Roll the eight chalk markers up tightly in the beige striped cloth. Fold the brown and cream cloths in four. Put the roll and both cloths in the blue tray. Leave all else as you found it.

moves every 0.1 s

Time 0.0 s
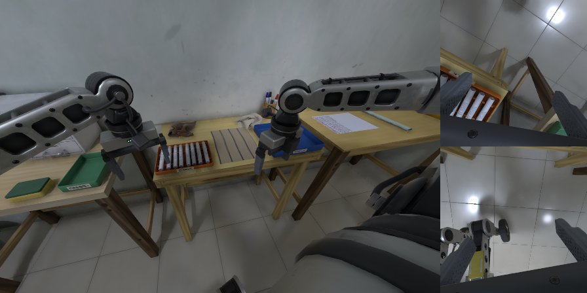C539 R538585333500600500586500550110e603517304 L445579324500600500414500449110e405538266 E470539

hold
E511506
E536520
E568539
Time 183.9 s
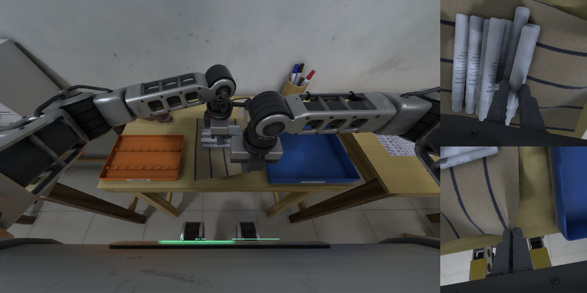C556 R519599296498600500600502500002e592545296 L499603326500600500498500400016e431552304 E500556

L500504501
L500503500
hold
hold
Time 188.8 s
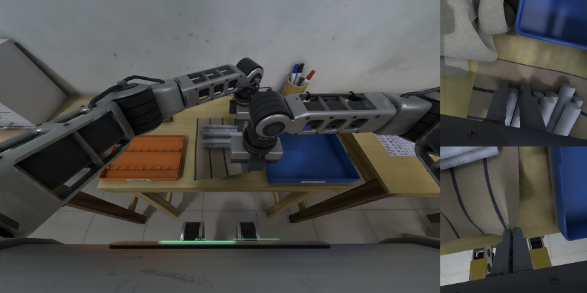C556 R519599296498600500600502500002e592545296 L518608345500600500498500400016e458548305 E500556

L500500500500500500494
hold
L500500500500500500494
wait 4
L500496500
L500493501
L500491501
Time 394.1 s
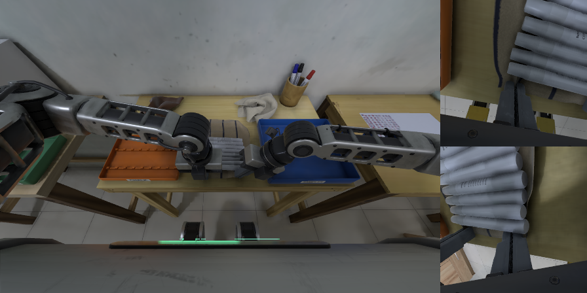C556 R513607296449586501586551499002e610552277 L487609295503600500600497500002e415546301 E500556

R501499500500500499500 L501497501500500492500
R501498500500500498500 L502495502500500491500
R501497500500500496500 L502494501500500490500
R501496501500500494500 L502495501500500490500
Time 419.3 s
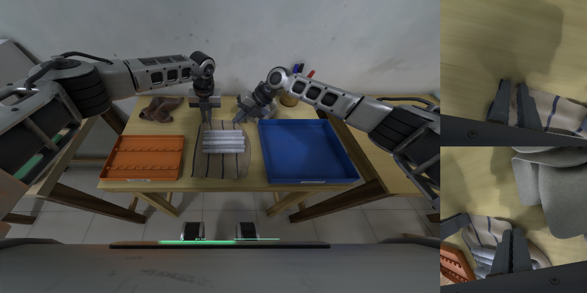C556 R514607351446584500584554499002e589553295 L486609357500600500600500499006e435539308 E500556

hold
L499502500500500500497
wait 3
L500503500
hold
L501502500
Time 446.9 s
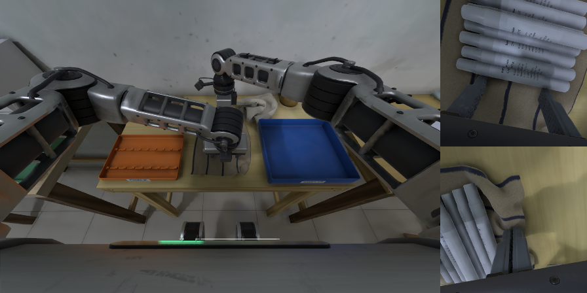C556 R502608352500599486500514599002e551541308 L503608314500597526600500500072e432543307 E500556

L500500508
R500500501 L500500507
L500500505
hold
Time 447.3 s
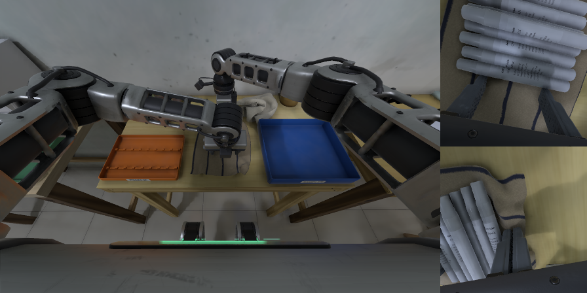C556 R502608352500599486500514599002e551541308 L503608317500597526600500500072e432543307 E500556

hold
hold
L500500500506500500500
L500499500513500500500e505498501
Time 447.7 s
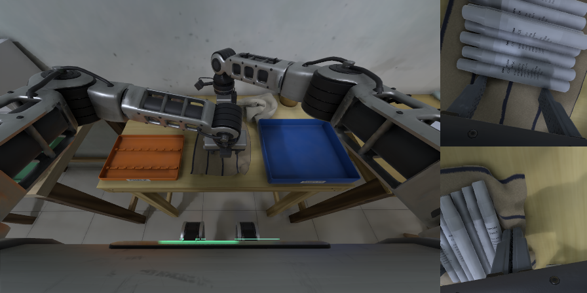C556 R502607352500599486500514599002e551541308 L503608318500596529600500500072e432543307 E500556

L501499500516500500500
L500499500516500500500
L500500500515500500500
L500500500514500500500
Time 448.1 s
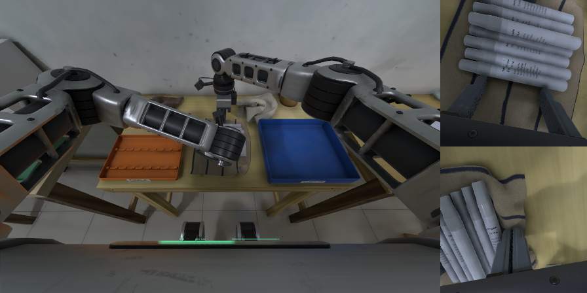C556 R502608352500599486500514599002e551541308 L503607318500587550600500500072e435543307 E500556

L500501500509500500500
L500502501
hold
L500502500500500500500
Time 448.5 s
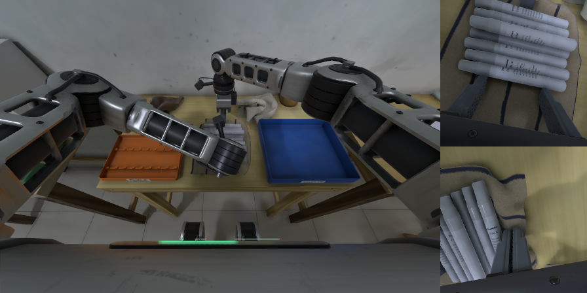C556 R502607352500599486500514599002e551541308 L503608318500582557600500500072e436544307 E500556

hold
hold
R500498499
R500496499
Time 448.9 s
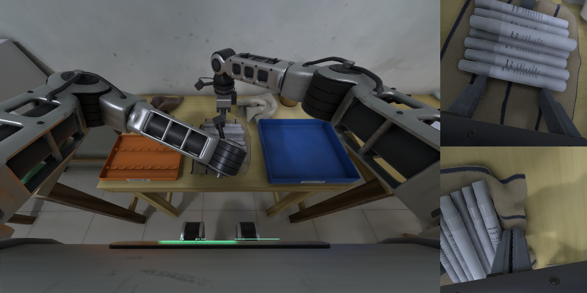C556 R502607352500599486500514599002e551541308 L503608318500582558600500500072e436544307 E500556

R500495499
R500496499
R500496498
R500495498
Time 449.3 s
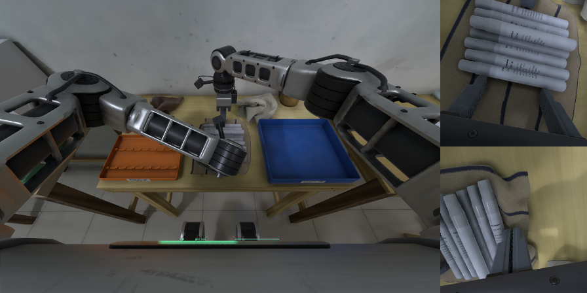C556 R502606351500599486501514599002e552540308 L503607318500582558600500500072e436544307 E500556

R500495498
R500496498
R500496498
R501495498
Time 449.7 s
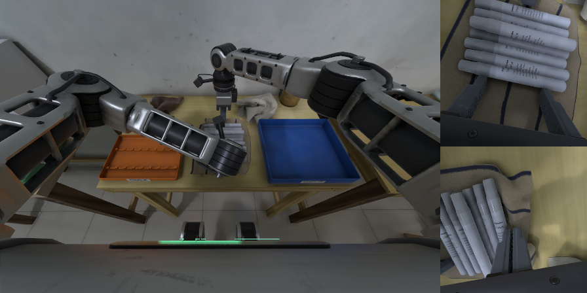C556 R502603350500599486500514599002e554540308 L503607318500582558600500500072e436544307 E500556

R500495498
R500496497
R500496497
R500496497
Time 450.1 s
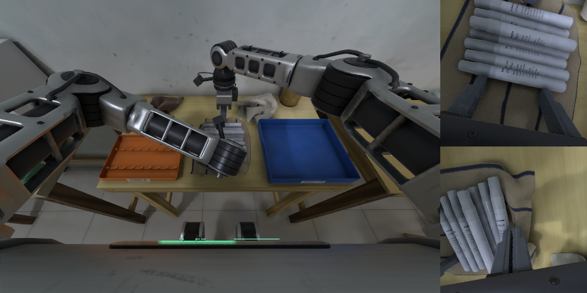C556 R502601349500599486500514599002e555539308 L503607318500582558600500500072e436544307 E500556

R500496498
R500496498
R500496497
R500497497
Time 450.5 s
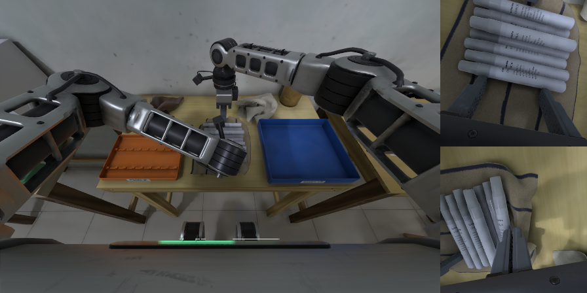C556 R502600348500599486501514599002e556538308 L503607318500582558600500500072e436544307 E500556

R500497497
R500497497
R500497497
R500497497
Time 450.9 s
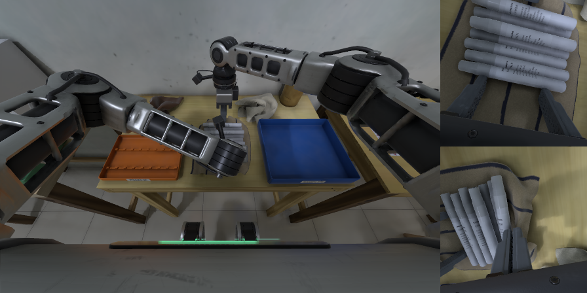C556 R502599347500599486501514599002e558538309 L503607318500582558600500500072e436544307 E500556

R500497497
R500498497
hold
hold
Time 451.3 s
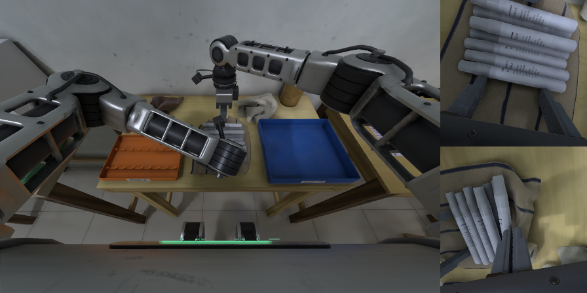C556 R502598345500599486500514599002e559537309 L503607318500582558600500500072e436544307 E500556

hold
hold
R500499499
R500498498
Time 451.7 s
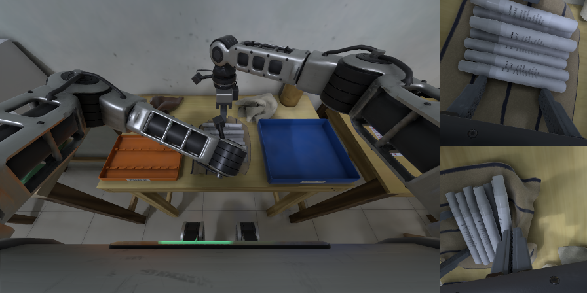C556 R502598345500599486500514599002e559537309 L503607318500582558600500500072e436544307 E500556

R500497498e503495500
R500497498
R500497498
R500498497
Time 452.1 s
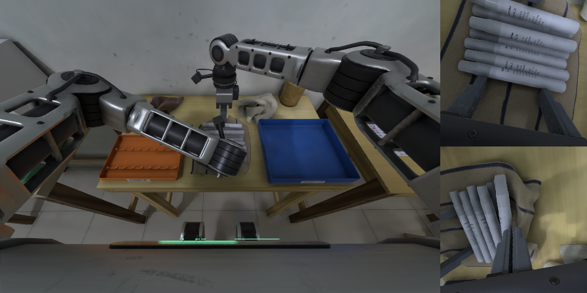C556 R502596344500599486500514599002e560536309 L503607318500582558600500500072e436544307 E500556

R500498497
R500498498
R500497498
R500498498
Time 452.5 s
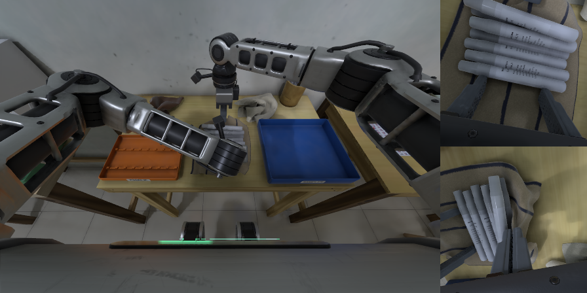C556 R502595343500599486500514599002e561536309 L503607318500582558600500500072e436544307 E500556

R500498497
R500498497
R500498497
R500498498
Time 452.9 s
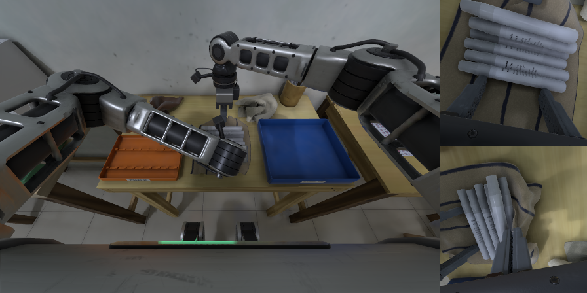C556 R502595342500599486501514599002e561535309 L503607318500582558600500500072e436544307 E500556

R500498498
R500498497
R500499497
R500499497
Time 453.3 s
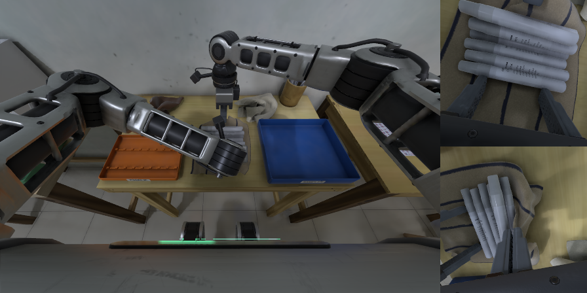C556 R502594341500599486500514599002e562535309 L503607318500582558600500500072e436544307 E500556

R500499497
R500499498
R500499499
hold
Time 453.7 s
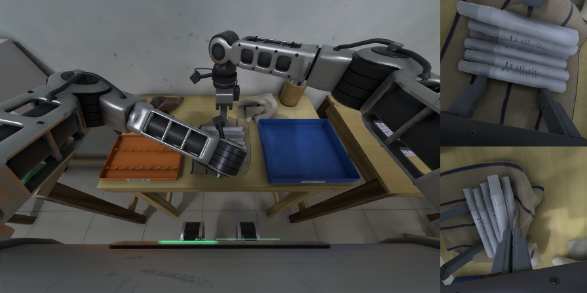C556 R502593340500599486501514599002e563535309 L503607318500582558600500500072e436544307 E500556

hold
hold
R500500499 L500502500503500500500
R500499499499500500500 L500501500506500500500
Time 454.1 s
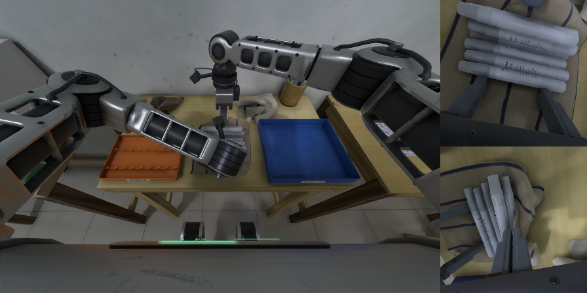C556 R502593340500599486501514599002e563535309 L503607318500581559600500500072e437544307 E500556

R500499499498500500500 L500501500508500500500
R500499499498500500500 L500501500508500500500e508499501
R500500498498500500500 L500501500508500500500
R500500498 L500501500508500500500e510498501
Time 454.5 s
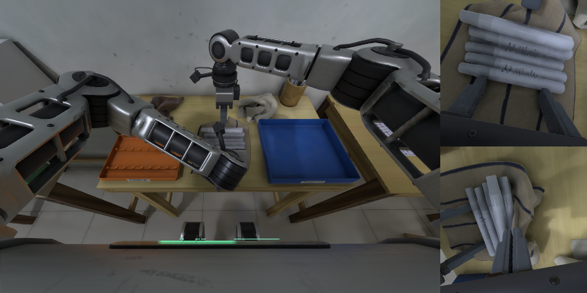C556 R502593339500599483501517599002e562535309 L503607318500573569600500500072e440545307 E500556

R500500498499500500500 L499502500505500500500
R500499498 L500502500
R500500498499500500500
R500500498
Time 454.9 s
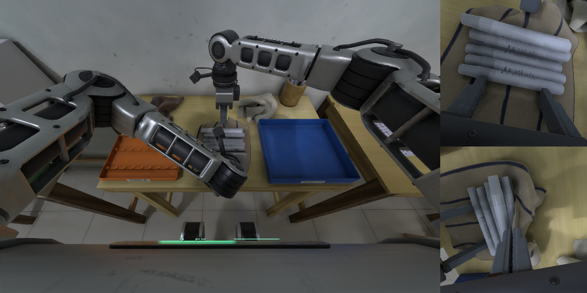C556 R502593338500598482500518598002e563535309 L503607318500569572600500500072e442544307 E500556

R500500498
R500500498499500500500
R500500498
R500500498
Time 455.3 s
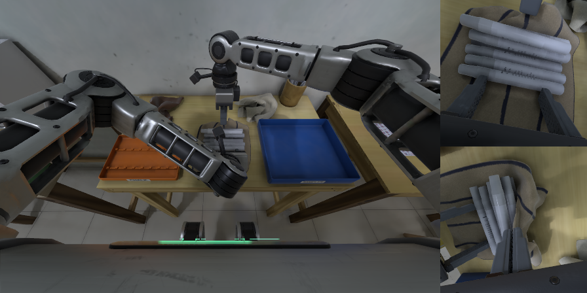C556 R502593337500598481501519598002e563535309 L503607318500569572600500500072e442544307 E500556

R501499498
R501500498499500500500
R500500497
R499500497
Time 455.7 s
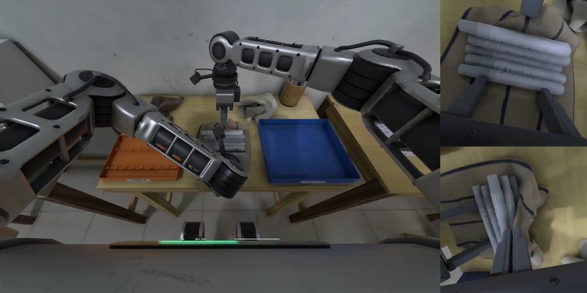C556 R502593336500598480500520598002e563536308 L503607318500569572600500500072e442544307 E500556

R500500497
R500500497499500500500
R500500497
R500500498
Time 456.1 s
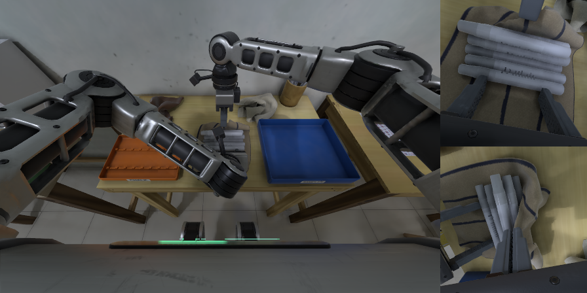C556 R502593335500598480500520598002e564536308 L503607318500569572600500500072e442544307 E500556

R500500499
hold
hold
hold
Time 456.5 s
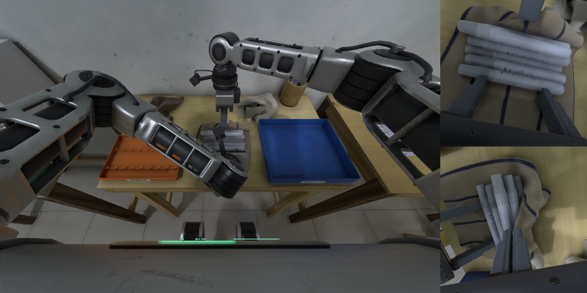C556 R502593335500598479500521598002e564536308 L503607318500569572600500500072e442544307 E500556

hold
hold
hold
hold
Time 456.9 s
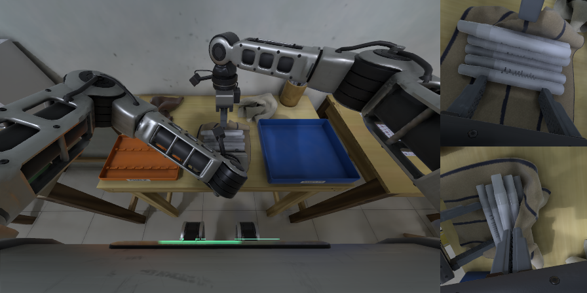C556 R502593335500598479500521598002e564536308 L503607318500569572600500500072e442544307 E500556

hold
hold
hold
hold
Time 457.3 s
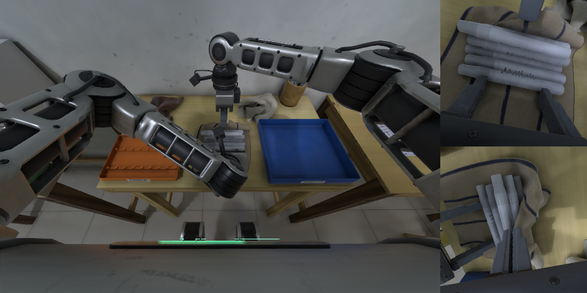C556 R502593335500598479500521598002e564536308 L503607318500569572600500500072e442544307 E500556

hold
R500499499499500500500
R500498499
R500498499499500500500
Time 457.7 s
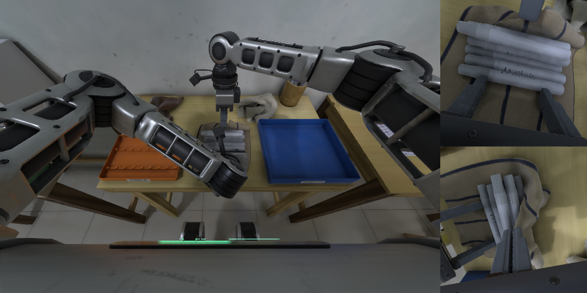C556 R502592334500598479500521598002e564536308 L503607318500569572600500500072e442544307 E500556

R500498499
R500498499499500500500
R500498499
R500499498499500500500
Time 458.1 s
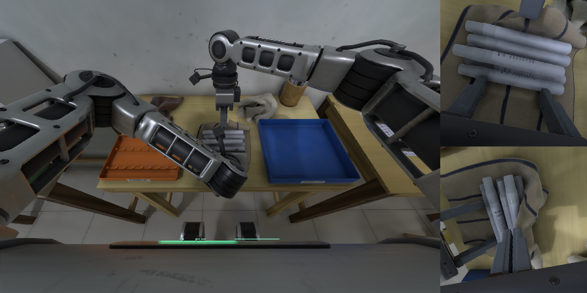C556 R502591334500597478500522597002e564536308 L503607318500569572600500500072e442544307 E500556

R500499498498500500500
hold
R500500499
R500500498499500500500
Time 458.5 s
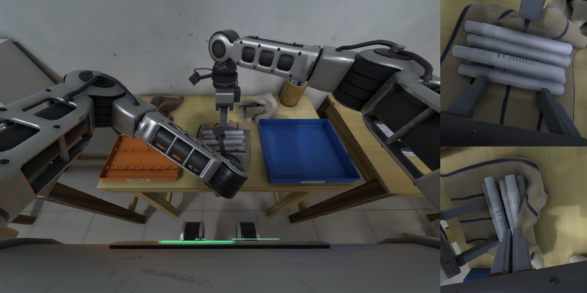C556 R502591333500597476500524597002e564536308 L503607318500569572600500500072e442544307 E500556

R500500498
R500500498499500500500
R500500498499500500500
R500500498
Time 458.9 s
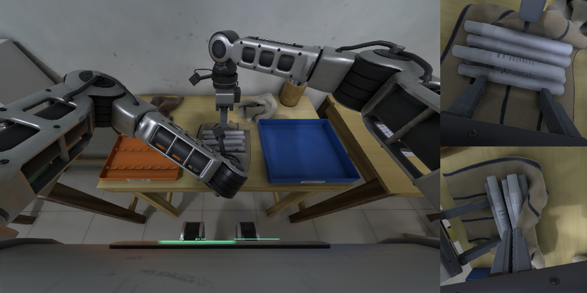C556 R502591332500597475500525597002e564536308 L503607318500569572600500500072e442544307 E500556

R500500498499500500500
R500500498498500500500
R500501498
R500501498
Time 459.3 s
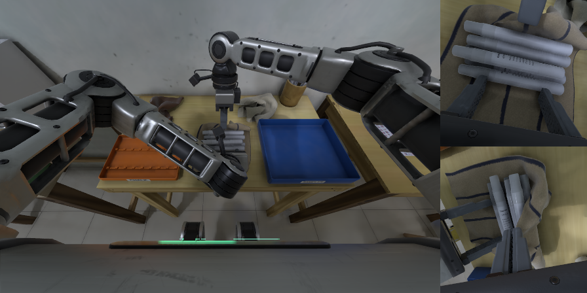C556 R502591331500596473500527596002e564536308 L503607318500569572600500500072e442544307 E500556

R500501498499500500500
hold
hold
hold
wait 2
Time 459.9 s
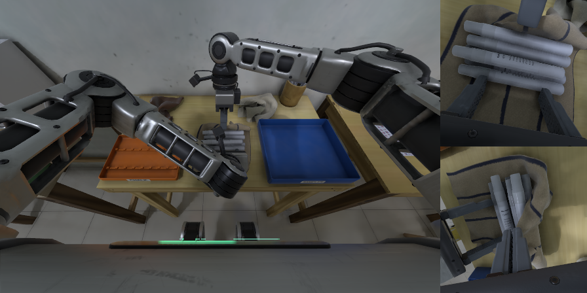C556 R502591331500596472500528596002e564536308 L503607318500569572600500500072e442544307 E500556

R500500499 L499502501501500500500e502496501
R500501497 L499502501502500500500e506493502
R500502497501500500500 L500502500502500500500e507493502
R500502497 L500501500503500500500e508495501
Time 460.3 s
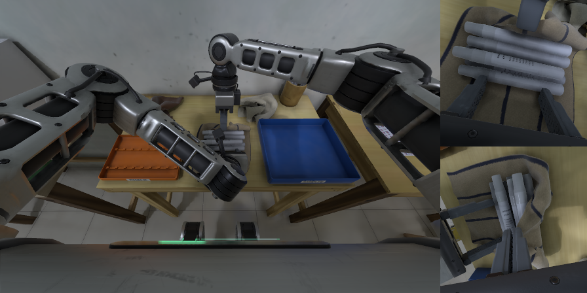C556 R502592330500596473500527596002e564537308 L503607318500566575600500499072e444542308 E500556

R500501498 L500501501503500500500e508494501
R500501498 L499502501503500500500e508494501
R500502498 L499502501503500500500e507494501
R500502497501500500500 L499502501502500500500e508495500
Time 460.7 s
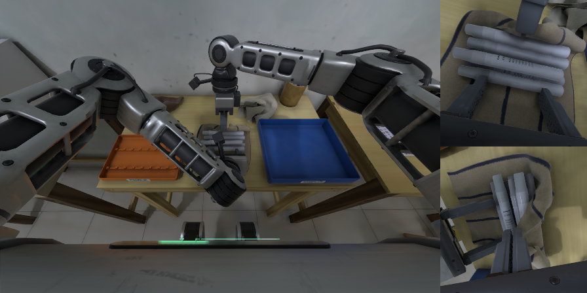C556 R502592329500596473500527596002e565537308 L503607318501562578600500499072e448540308 E500556

R500502497 L500502501501500500500
R501501498501500500500
R500502499501500500500
R500502498501500500500
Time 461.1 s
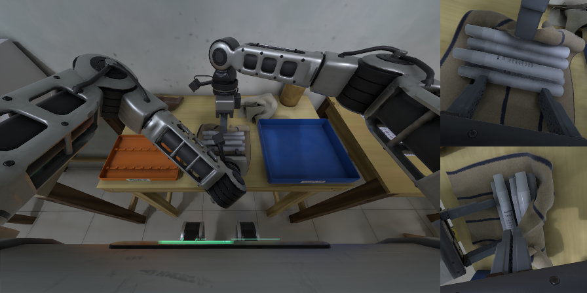C556 R502593328500597475500525597002e566537308 L503607318501561579600500499072e449539308 E500556

R500502498501500500500
R500502499
R500502498501500500500
R500502498
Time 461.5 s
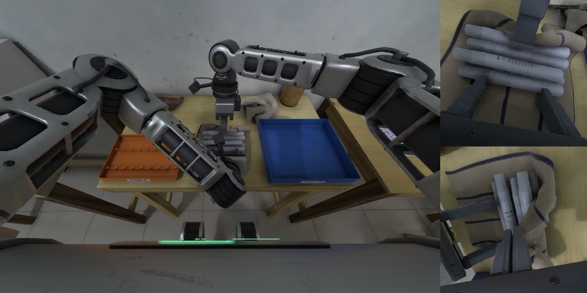C556 R502594327500597477500523597002e567538308 L503607318501562579600500499072e449539308 E500556

R500502499501500500500
R500502499501500500500
R500502499501500500500e502497500
R500502499501500500500
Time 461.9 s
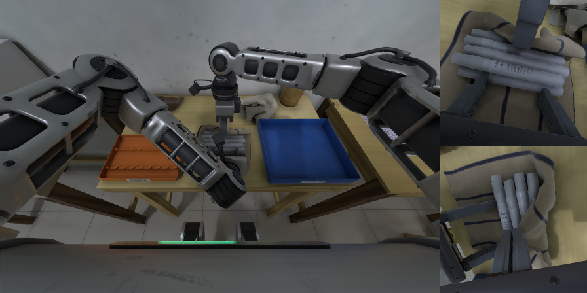C556 R502595327500598478500522598002e567537308 L503607318501561579600500499072e449539308 E500556

hold
R500501500
hold
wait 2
R500502499
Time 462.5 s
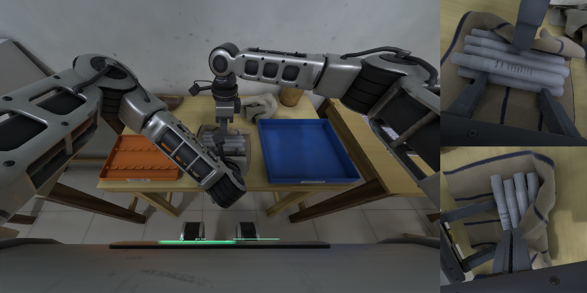C556 R502595326500598479500521598002e568537308 L503607318501561579600500499072e449539308 E500556

R500503499
R500504499
R500504500
R500504499
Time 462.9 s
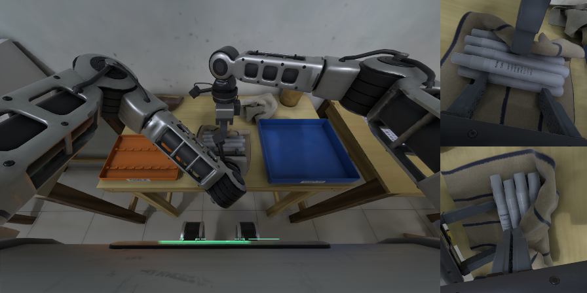C556 R502597326500598479500521598002e568538307 L503607318501561579600500499072e449539308 E500556

R500504499
R500504499
R500504499
R500505499
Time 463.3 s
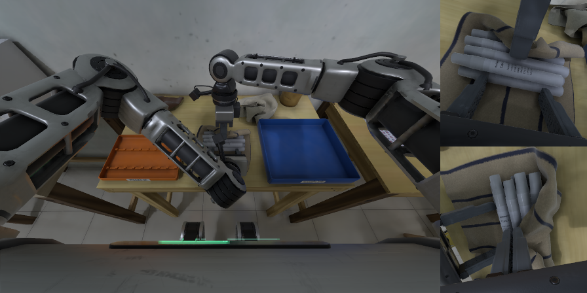C556 R502598325500598479500521598002e568539307 L503607318501561579600500499072e449539308 E500556

R500504499
R500503500
hold
hold
R500500500
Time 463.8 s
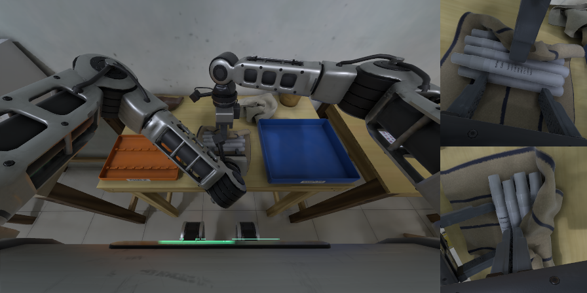C556 R502599325500598479500521598002e568540307 L503607318501561579600500499072e449539308 E500556

L499502500500499500490
L499500498500499500490
L500499496499500500490
L500497495499500500490
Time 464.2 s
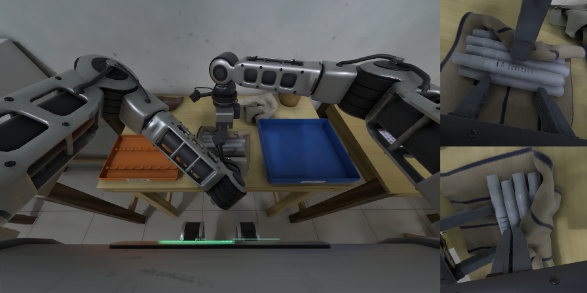C556 R502599325500598479500521598002e568540307 L503607317500562579600500500057e450539308 E500556

L499495495500500500490
L499494494500500500488e503494501
L498494493e505491501
L495492492498500497500e499486502
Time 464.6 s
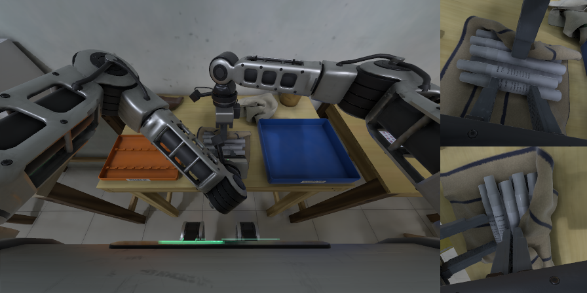C556 R502599325500598479500521598002e568539307 L503604314500562579600500500040e451537308 E500556

L492491491495500495500e489484503
L487489491494501494500
L483488491494501494500
L481489492494500494500
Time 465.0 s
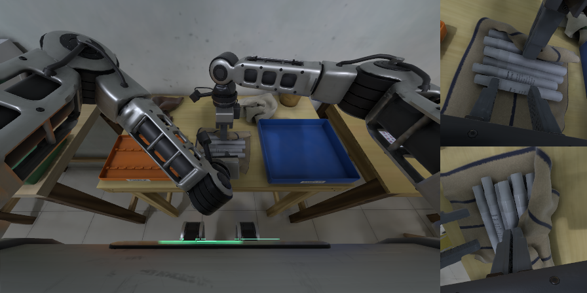C556 R502599325500598479500521598002e568540307 L498600311506567574600493499040e443531309 E500556

L481491495494499493500
L482493498493497491500e460495495
L482495500491495489500e453498491
L481497501490493488500e452496488
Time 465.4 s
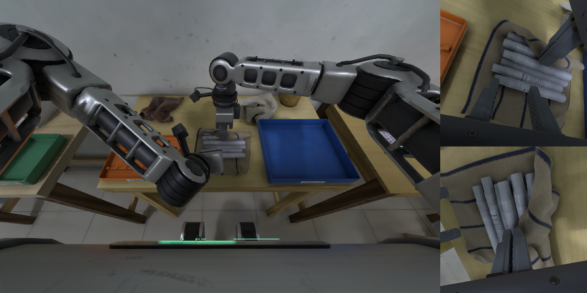C556 R502600325500598479500521598002e568540307 L489597309513574566598479505040e425529307 E500556

L480497502490493487500e452494483
L480496503490493487500e451494479
L480497503489493487500
L480497503489493487500
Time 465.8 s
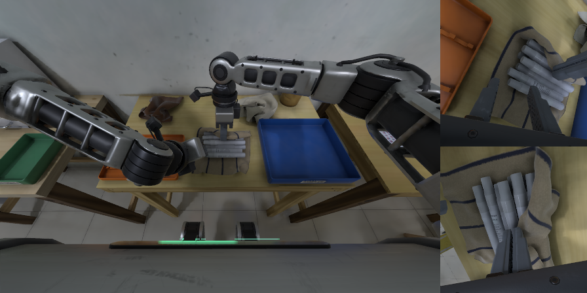C556 R502599325500598479500521598002e568539307 L481595310521580556590462520040e404526298 E500556

L480497503490493487500
L482498504490493488500
L483498505490493488500
L486498505490493487500e474494470
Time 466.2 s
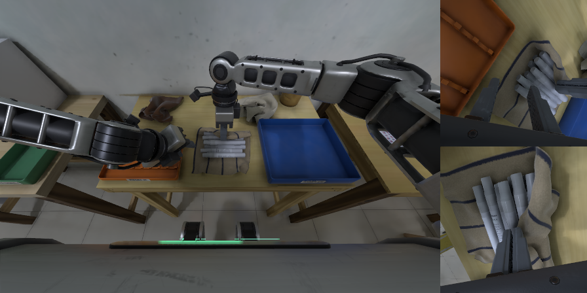C556 R502599325500598479500521598002e568539307 L473594312531583546579450535040e388524284 E500556

L488499505490493487500
L491499505489493487500
L494500505489492488500
L498500506488490491500
